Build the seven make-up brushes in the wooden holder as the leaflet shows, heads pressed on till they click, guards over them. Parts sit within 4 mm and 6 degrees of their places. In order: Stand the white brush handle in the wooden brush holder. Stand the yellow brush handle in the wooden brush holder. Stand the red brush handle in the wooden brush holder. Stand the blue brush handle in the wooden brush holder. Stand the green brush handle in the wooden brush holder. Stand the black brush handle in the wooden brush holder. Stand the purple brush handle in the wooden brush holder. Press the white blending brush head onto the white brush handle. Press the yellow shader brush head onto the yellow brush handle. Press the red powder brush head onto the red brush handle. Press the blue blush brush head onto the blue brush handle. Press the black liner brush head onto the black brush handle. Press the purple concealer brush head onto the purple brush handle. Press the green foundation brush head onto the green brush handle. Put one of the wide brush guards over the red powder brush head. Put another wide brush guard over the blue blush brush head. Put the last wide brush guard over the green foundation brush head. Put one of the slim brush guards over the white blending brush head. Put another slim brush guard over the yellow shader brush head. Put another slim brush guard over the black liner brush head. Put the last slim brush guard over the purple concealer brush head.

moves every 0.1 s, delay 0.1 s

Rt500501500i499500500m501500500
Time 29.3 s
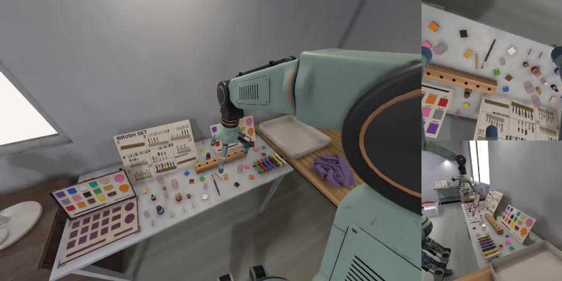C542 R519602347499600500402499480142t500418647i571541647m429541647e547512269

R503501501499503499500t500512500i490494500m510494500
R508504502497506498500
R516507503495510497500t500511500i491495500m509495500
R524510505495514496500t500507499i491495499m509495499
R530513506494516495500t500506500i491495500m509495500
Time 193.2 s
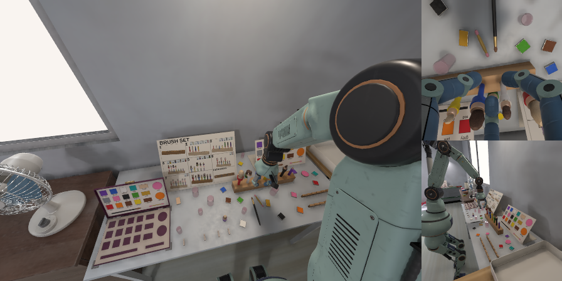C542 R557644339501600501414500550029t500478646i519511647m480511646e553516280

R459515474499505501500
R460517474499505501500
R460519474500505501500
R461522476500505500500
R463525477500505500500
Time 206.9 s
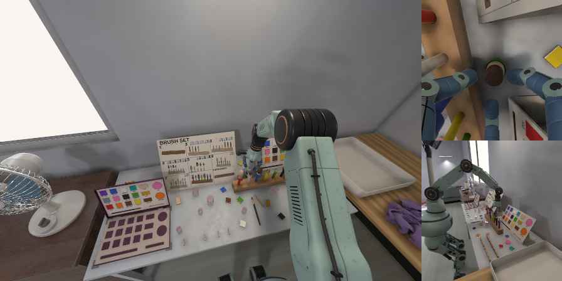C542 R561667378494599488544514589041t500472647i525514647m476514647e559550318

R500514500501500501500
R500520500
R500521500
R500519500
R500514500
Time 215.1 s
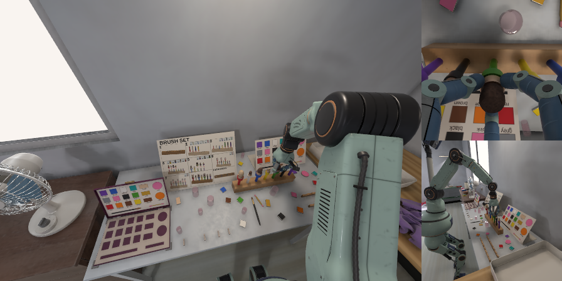C542 R594653368503600501405503532023t500482645i517510646m482510646e569534304

Rt500498500i502501500m498501500
Rt500496500i503502500m497502500
Rt500495501i504503500m496502500
Rt500493501i505503500m496503500
Rt500496501m497502500
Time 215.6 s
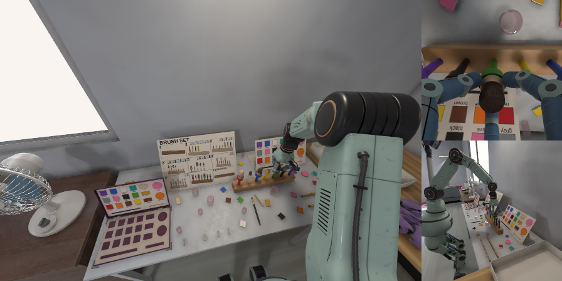C542 R594653368503600501405503532033t500476646i521512646m478513647e569534304

hold
R500493500t500499500
R500479500i500500501
R495467499t500496500i503501501m497501500
R486459497
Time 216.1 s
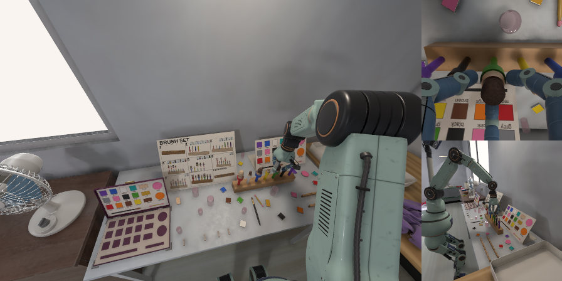C542 R593647367503600501405503532039t500473646i524514646m476514647e568530300

R474463495
R460474493499500501500m499501500
R452485492
R448492491
R447497491
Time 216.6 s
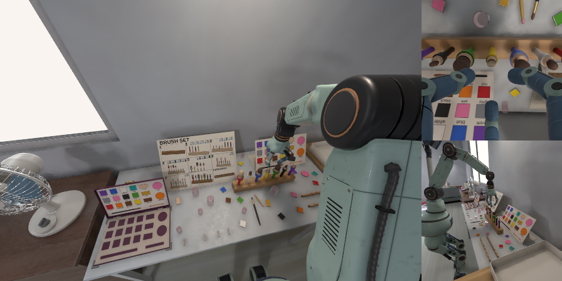C542 R574632364503600501405502532045t500469646i526515647m473515647e558522290

R446500491
R447503491
R448506491
R448508491500500502500
R449509492
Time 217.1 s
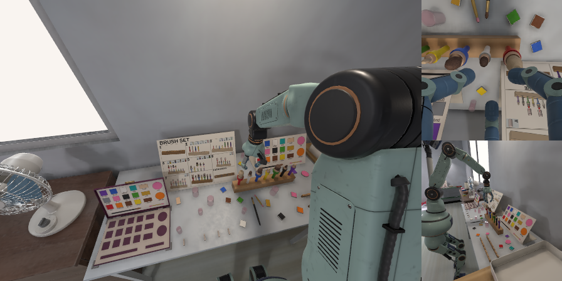C542 R548633360503600501405503532045t500469646i526515647m473516647e550520287

R449510491
R449512491
R449514491
R450516492
R450518492
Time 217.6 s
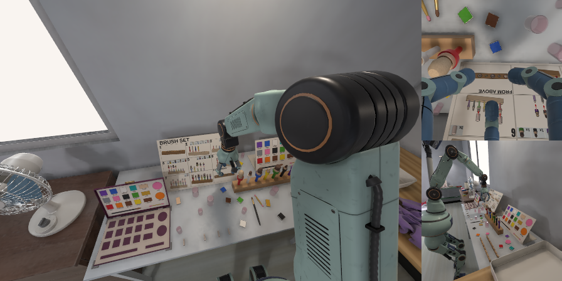C542 R519639355502600501405502532045t500469646i526515647m473516647e541523289

R451520492
R452523492500500502500
R455526492
R459530493
R466534494
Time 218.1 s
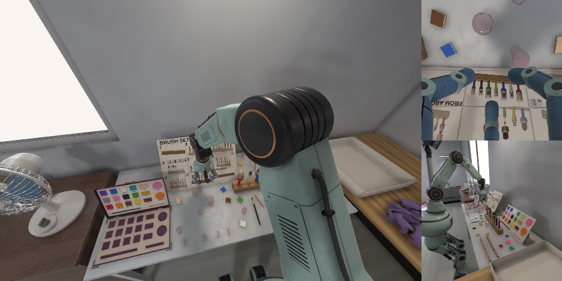C542 R491652350501600500405501532045t500469646i526515647m473516647e525533296

R477532497500499501500
R488527498
R497517499500500501500
R500508499
hold
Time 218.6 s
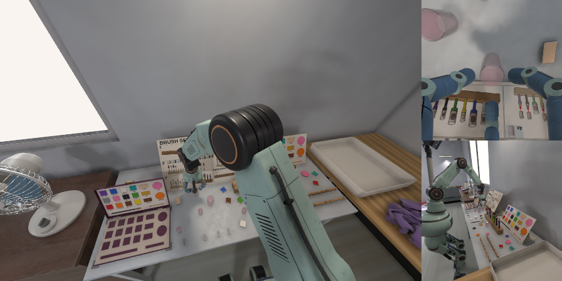C542 R482666348500600500405500532045t500469646i526515647m473516647e519540301

hold
hold
R500505500
R500511499
R500513499
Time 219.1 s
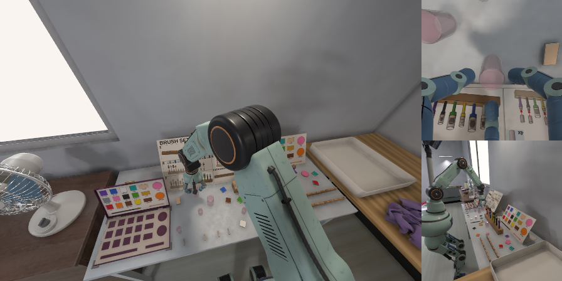C542 R482668348500600500405500532045t500469646i526515647m473516647e518540301

R500512500
R500510500
R500507500
hold
R500501500
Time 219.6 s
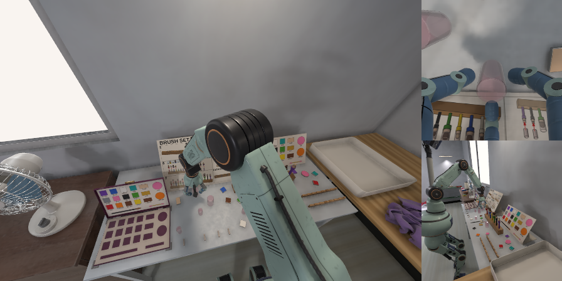C542 R482673348500600500405500532045t500469646i526515647m473516647e517544303

Rt500505500i495497500m504497500
hold
Ri495497500m504497500
Rt500505500i495497500m505498500
Rt500505500i495497500m505498500
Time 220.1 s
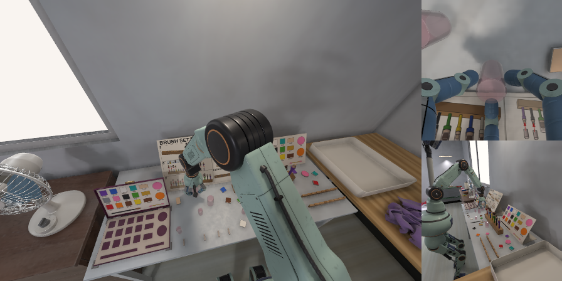C542 R482673348500600500405500532036t500474646i522513647m477513647e517544303

Rt500502500i499499499m505498500
Ri497498498m502499499
Rt500505498i492495496m506496497
Rt500510496i487493494m510493494
R500497500t500509497i489494496m509494496
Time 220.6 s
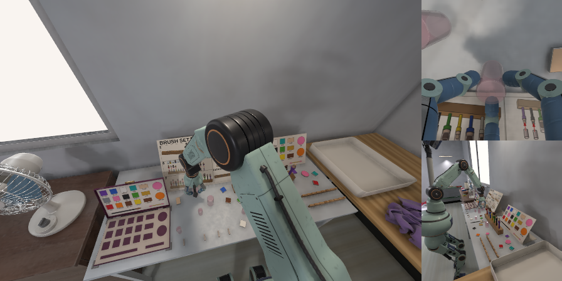C542 R482673348500600500405500532031t500476647i520511646m480512646e517544303

R500494500t500508497
R500489500
R500486500
R500486500
R500489500
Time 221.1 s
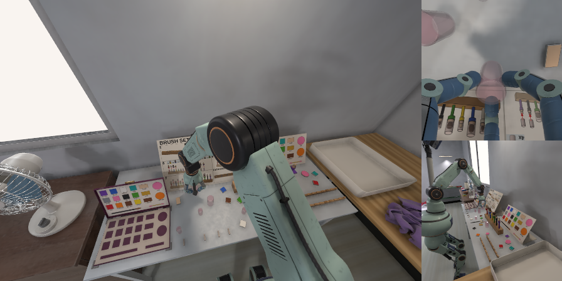C542 R482668348500600500405500532030t500476646i519511647m480511646e518541302

R500493501
hold
R500500500
hold
R501499500
R509491501
R520481503
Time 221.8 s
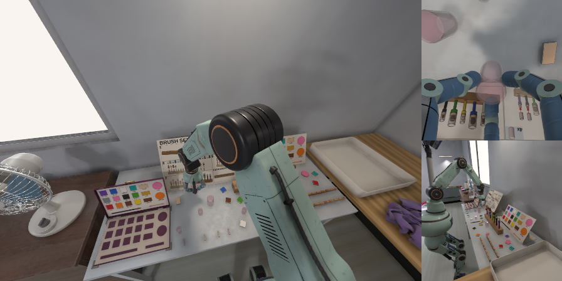C542 R482665348500600500405500532030t500476646i519511647m480511646e519539300

R530472505
R536467505
R540464506
R541465506499500499500t500510496i488493495m511493495
R540467506t500511496i487492494m512493495
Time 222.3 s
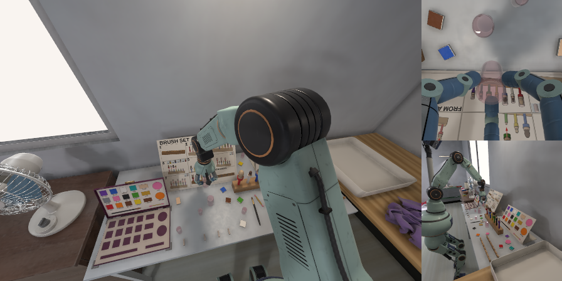C542 R501648351500600500405500532030t500476646i519511647m480511646e533527292

R540466507t500511495i486492493m513492494
R541466507
R542468506499501499500
R543470507
R544473507
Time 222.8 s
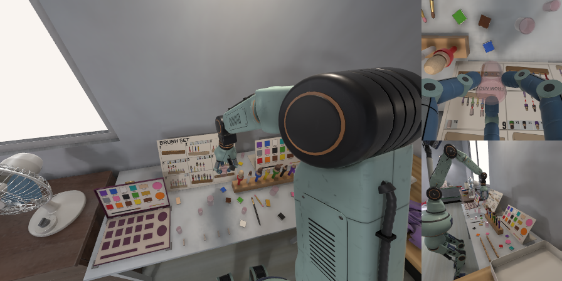C542 R524630354500600499405500532029t500477646i519511646m481511646e545519284

R543482507
R540492506
R525506504499500498500
R510515502t500509497i488493495m510493495
R501512501500500499500t500508497i490494496m509494496
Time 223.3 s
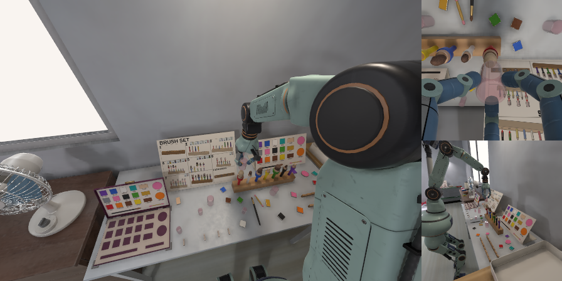C542 R542626357501600498405502532029t500477646i519511646m481511646e549519284

R500504500t500507497i491494496m508494496
Rm508495496
R500500500t500508497
hold
R499504500501500500500
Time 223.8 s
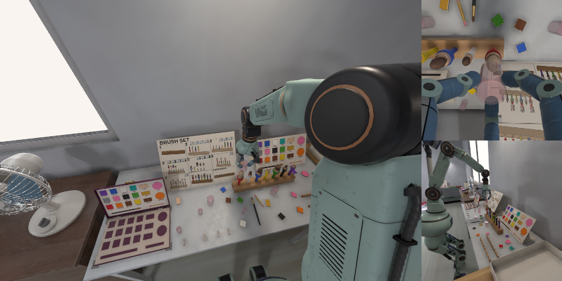C542 R542628357501600498405502532029t500476646i520511647m480511646e549519285

R498508500501500501500
R499511500
R500513500
R500515500
R499515500
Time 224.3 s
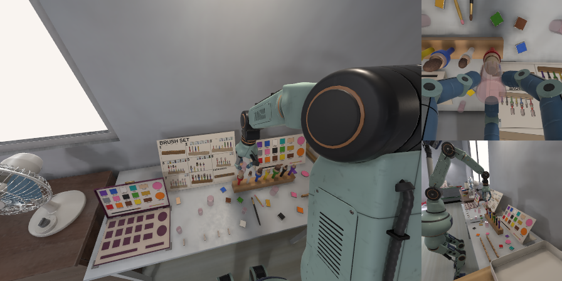C542 R542632357501600499405501532029t500476646i520511647m480511646e549520286

R500515500
R500515500
R500513500
R500510500
R500508500
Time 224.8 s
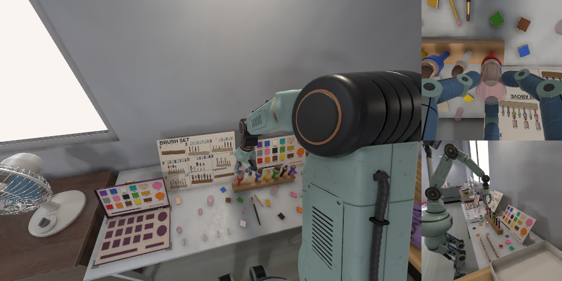C542 R542641357501600499405501532029t500476646i520511647m480511646e548523291

R500507500
R500504500
hold
Ri489494496m508494497
hold
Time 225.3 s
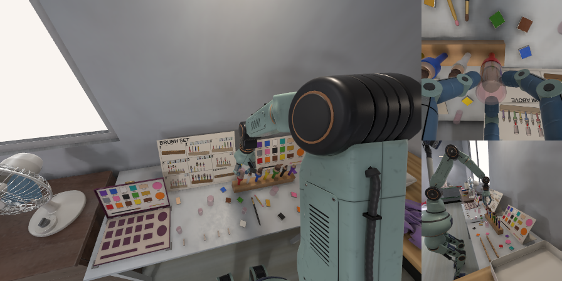C542 R542643357501600499405501532029t500476646i520511647m480511646e548524292

Rt500506498i492496497m506496498
Rt500502499i498499499m502499499
R500501500t500499500i501500500m499501500
Rt500497500i503501500m498502500
Rt500496500i503502500m497502500
hold
Rt500499500i503502500
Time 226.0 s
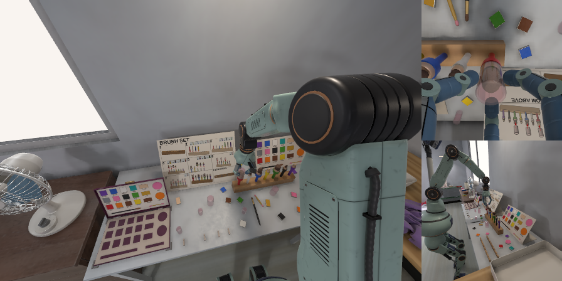C542 R542643357501600499405501532035t500474646i522512647m478513646e548524292

Rm499501500
R500498500t500497500i504502499m497502500
R499487500m497502500
R496477498i502502500
R482480489
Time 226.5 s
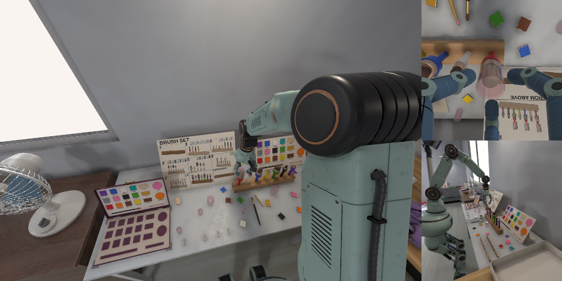C542 R541638357501600499405501532044t500469646i526515646m474515646e548522289

R466490481
R458504478
R458515478
R459523478500500501500
R461527478
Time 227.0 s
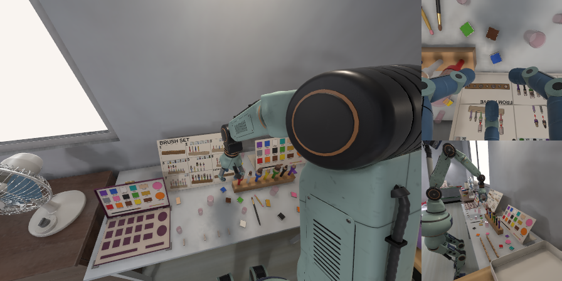C542 R520641346501600500405501533046t500469646i527516647m474515646e542520285

R464531480
R467534483501500501500
R473536486
R480536489
R489531493
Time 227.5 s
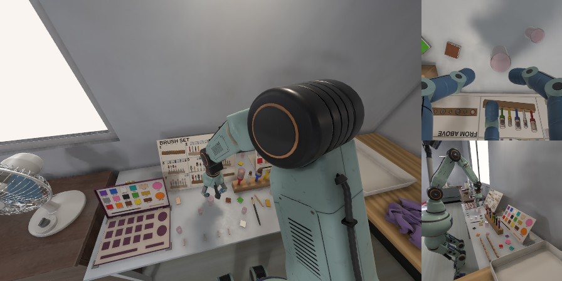C542 R504660337501600500405501533046t500469646i527516647m474515646e531527292

R495523497
R499512499
hold
hold
hold
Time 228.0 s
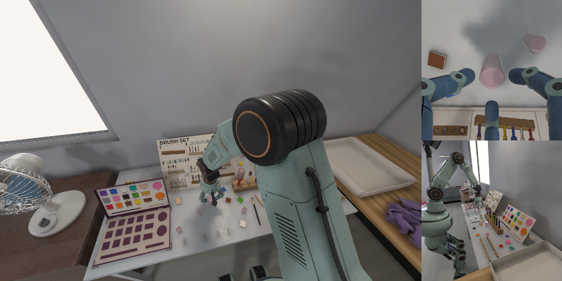C542 R503666336500600500405500533046t500469646i527516647m474515646e529531295

R500509500
R500517499499499500500
R499517500
R499512500
R500506499
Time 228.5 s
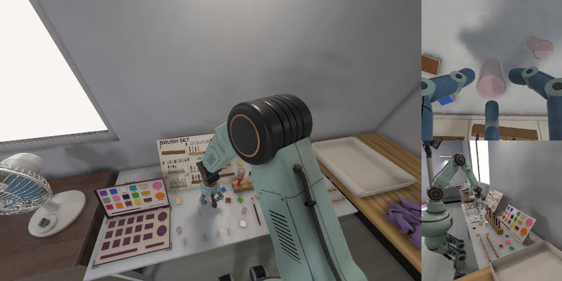C542 R503673336500600499405500532046t500469646i527516647m474515646e527535299

hold
hold
Rt500504500i496497500m504498500
hold
Rt500504500i495497500
Rt500504500i495497500m504498500
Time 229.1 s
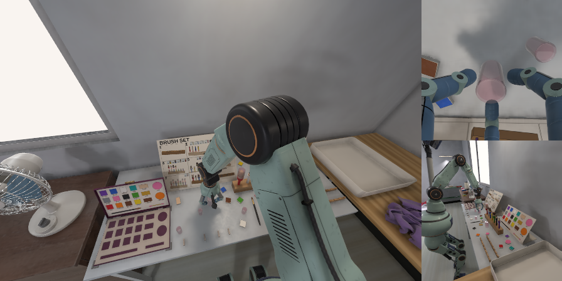C542 R503673336500600500405500532040t500472646i524514647m476514646e526535299

Rt500504500i495497500m504498500
Rt500504500i495497499m504498500
Rt500499500i499499499m504497500
Rt500501500i499499499m500499500
Rt500505498i493496497m505497498
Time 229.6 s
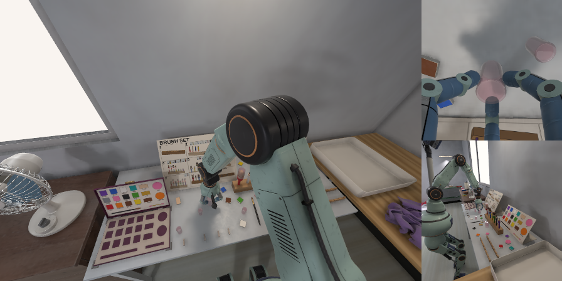C542 R503673336500600500405500532032t500475647i520512647m480512647e526535299

Rt500510496i488493495m509495495
Rt500509497m509495496
Ri490494496
hold
hold
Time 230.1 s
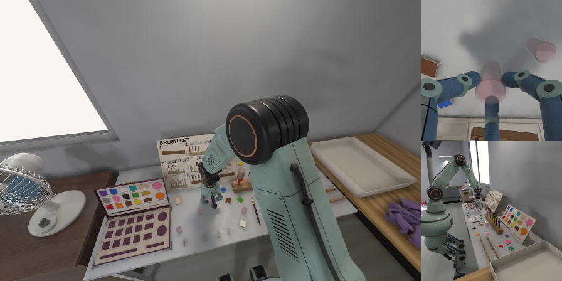C542 R503673336500600500405500532029t500476646i519511646m481511646e526535299

R500499500t500507497
R500496500
R500492500
R501488500
R501486500
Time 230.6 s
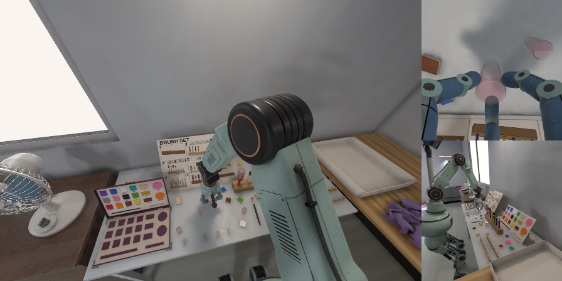C542 R503670336500600500405500532029t500476646i519511646m481511646e528533298

R500486500
R500490500
hold
hold
hold
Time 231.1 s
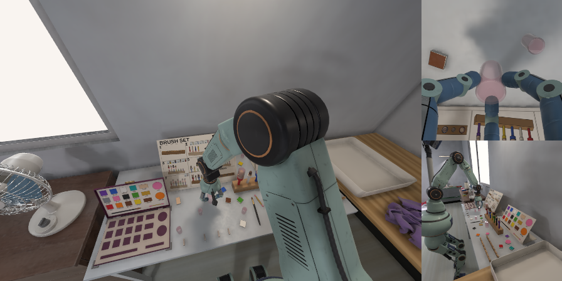C542 R503666336500600500405500532029t500476646i519511646m481511646e529530295

R506488500
R513474500
R524465501
R533462503i490493496m510495496
R538463506
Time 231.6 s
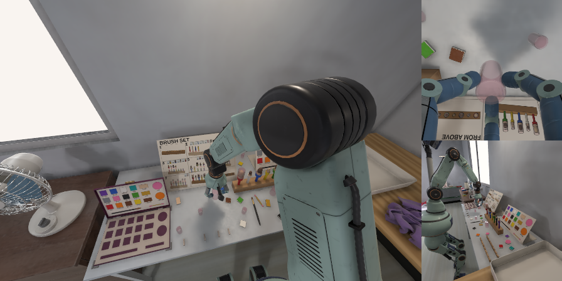C542 R510654336500600500405500532029t500476646i519511646m481511646e535524289

R540464508t500509497i489492495m511495495
R541465510499501499500t500510496i487491493m512494494
R541467512t500511496m513493494
R542468516i486491493m512493494
R542470518
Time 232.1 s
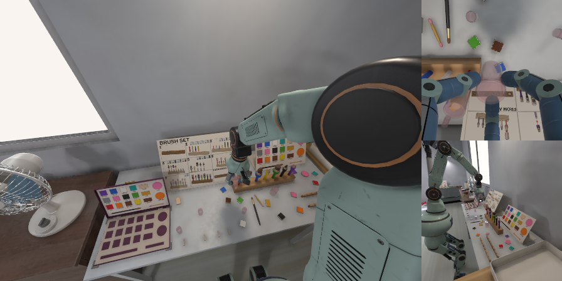C542 R533634342500600499405500532028t500476646i519510647m482511646e547516278

R543473520i486492493
R543476523
R543481526
R543487528
R539501528
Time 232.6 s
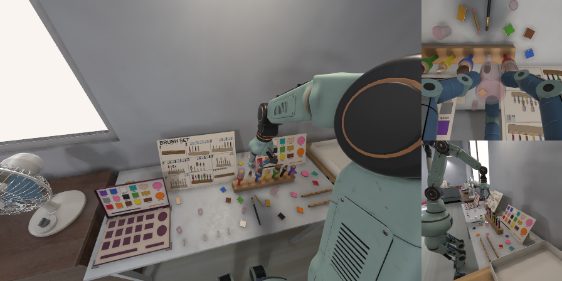C542 R559621355500600499405500532028t500477646i519511647m482511646e554516280

R531515524
R518521515
R506520506
R500513501t500509497i488493495m510494496
Rt500507498i491494496m507495497
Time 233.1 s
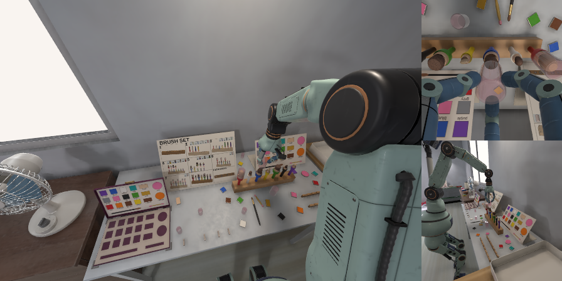C542 R567629362500600499405501532028t500476646i519511647m482511646e557521289

Rt500507497
hold
R500501500t500508497
R501505500
R501509501499500500500
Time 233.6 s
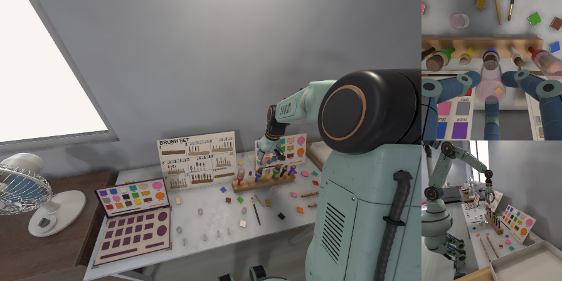C542 R567630362500600499405501532029t500476646i519511647m481511646e557521289

R500513501
R500515501
R500517500
R500516500
R500514499
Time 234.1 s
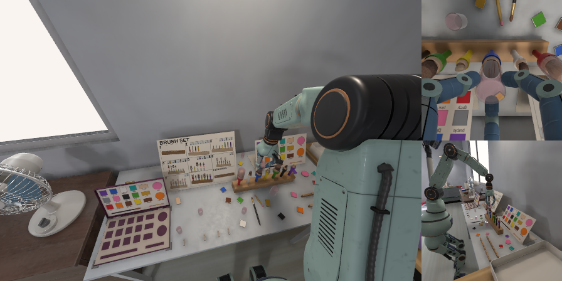C542 R568637363500600498405501532029t500476646i519511647m481511646e558524293

R500512500
R500509500
R500507500
R500504500
R500502500
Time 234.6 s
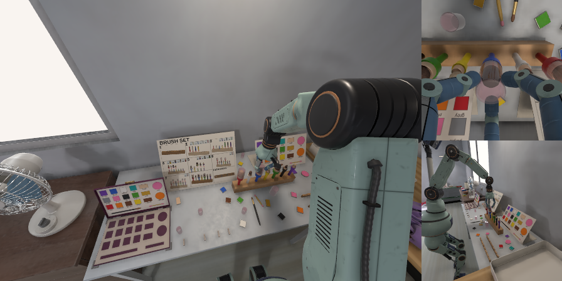C542 R568643363500600498405501532029t500476646i519511647m481511646e558526296

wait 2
Rt500506498i493495497m506497498
Rt500502499i498498499m502499499
Rt500499500i501501500m499501500
Rt500497500i503502500m497501500
Rt500496500i503502500m497502500
hold
Rt500499500i503502500m498502500
Rm498501500
R500498500t500498500i504502500m496502500
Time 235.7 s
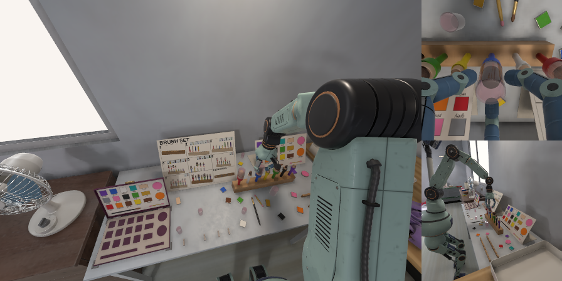C542 R568643363500600498405501532038t500472646i523513647m477513646e558526296

R500488499500499500500t500497500i503502500
R502479497500496500500
R506479489500490500500
R511485480500484500500
R516492477500481500500
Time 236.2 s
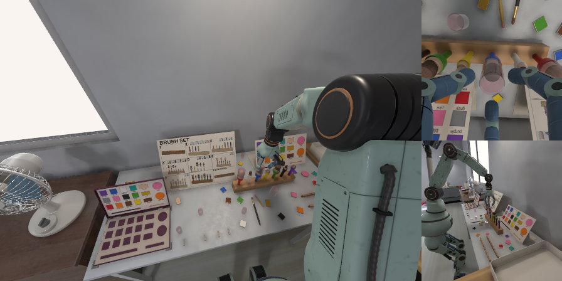C542 R569636360501600499403501525045t500469646i527515647m474515646e558523291

R518498479500481500500
R520504482500482500500
R521509486500482500500
R522515490499481501500
R523521494499481500500
